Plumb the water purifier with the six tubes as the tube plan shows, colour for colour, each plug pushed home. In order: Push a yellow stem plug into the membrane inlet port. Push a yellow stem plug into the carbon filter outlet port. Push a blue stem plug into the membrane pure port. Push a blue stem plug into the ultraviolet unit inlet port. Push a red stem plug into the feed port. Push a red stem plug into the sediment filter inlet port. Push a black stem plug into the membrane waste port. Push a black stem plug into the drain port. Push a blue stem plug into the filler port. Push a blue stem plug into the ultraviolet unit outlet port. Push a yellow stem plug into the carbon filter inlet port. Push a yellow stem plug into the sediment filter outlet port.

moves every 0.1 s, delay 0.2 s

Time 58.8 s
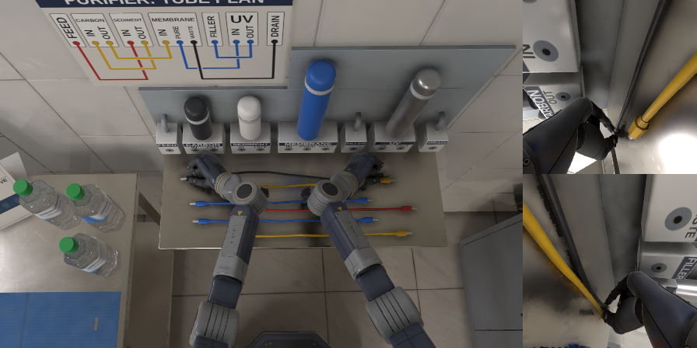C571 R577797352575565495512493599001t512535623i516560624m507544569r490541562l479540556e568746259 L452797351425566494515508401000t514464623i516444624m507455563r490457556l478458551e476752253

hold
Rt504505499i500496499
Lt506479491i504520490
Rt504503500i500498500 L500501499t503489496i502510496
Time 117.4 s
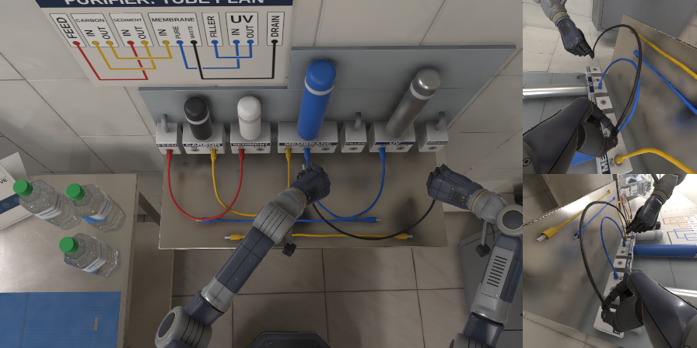C571 R609771344509571570401500513002t514534624i517558626m507545562r490543556l478542551e608755237 L530771344489572569401500484001t513465625i516443626m507455562r490457556l478458551e459753249

R501507513500492500500 L518507514500509499500
R499506510 L507506511
R498504506 L500505507t506472488i505527487
Lt505480493i503520492
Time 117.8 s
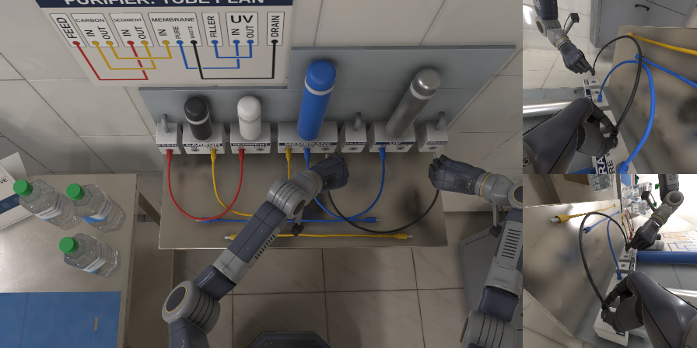C571 R611775351497572570400499497002t514534624i517558626m507545562r490543556l478542551e613746248 L542774352500572569400499501001t513465625i516443626m507455562r490457556l478458551e464744261

R499499499 Lt504484495i502515494
R499499499
hold
hold
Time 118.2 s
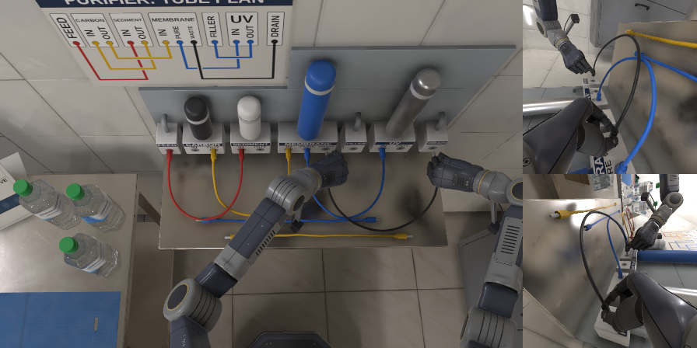C571 R611776352497572570400499497002t514534624i517558626m507545562r490543556l478542551e613745249 L541775353501572570400500501002t513465625i516442626m507455562r490457556l478458551e465743262

Rt503514496i501485494
R498498499
L498499498
R498499498
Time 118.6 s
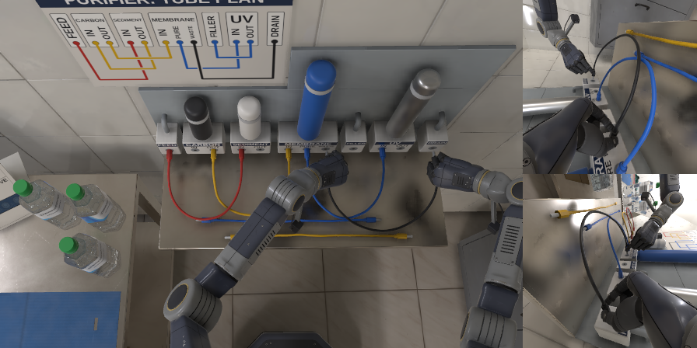C571 R611776353498572570400500497002t515534625i516557626m507545562r490543556l478542551e613745249 L542775353501572570400500501002t513465625i516442626m507455562r490457556l478458551e465743262

L499499498
hold
hold
hold
hold
